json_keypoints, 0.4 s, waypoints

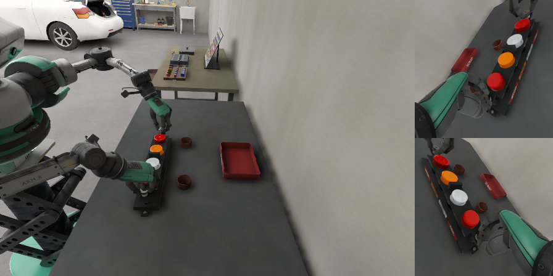R 528 -173 84, 1 0 -100, 84 54 1, 17, tips 14 31 124, 24 63 125, 6 64 124, -10 41 64, -21 39 58. L 527 169 84, 0 0 -100, -82 58 0, 14, tips 18 -32 124, 24 -60 124, 6 -64 125, -10 -43 56, -22 -42 51. Base. Camera 690 -605 596, 5 81 -58, 100 -2 5
{"right": {"points": [527.3, -173.3, 204.0, 512.7, -183.6, 83.9, 543.9, -163.4, 84.1], "thumb": [13.9, 31.4, 123.9], "index": [23.9, 63.2, 125.1], "middle": [5.9, 64.2, 124.2], "ring": [-9.6, 40.5, 63.9], "little": [-21.1, 38.9, 57.6]}, "left": {"points": [526.9, 168.5, 203.8, 512.8, 178.5, 83.9, 540.9, 158.6, 83.8], "thumb": [17.9, -32.4, 123.7], "index": [23.8, -60.1, 124.1], "middle": [6.4, -63.7, 125.0], "ring": [-9.7, -42.8, 56.2], "little": [-21.9, -41.6, 51.1]}, "base": [0.0, 0.0, 0.000]}

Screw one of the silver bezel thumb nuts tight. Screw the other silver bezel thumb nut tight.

{"right": {"points": [528.8, -172.6, 203.9, 519.1, -171.3, 83.8, 539.6, -174.4, 83.9], "thumb": [19.3, 55.9, 114.0], "index": [21.3, 50.8, 120.1], "middle": [5.7, 55.7, 120.6], "ring": [-9.5, 40.5, 59.6], "little": [-20.1, 39.4, 54.7]}, "left": {"points": [529.1, 170.6, 204.1, 520.9, 176.8, 84.2, 537.2, 165.3, 84.1], "thumb": [7.2, -55.5, 113.7], "index": [22.5, -53.4, 121.8], "middle": [5.6, -52.4, 120.2], "ring": [-9.9, -42.1, 55.7], "little": [-21.3, -40.8, 51.7]}, "base": [0.1, -0.6, 0.000]}
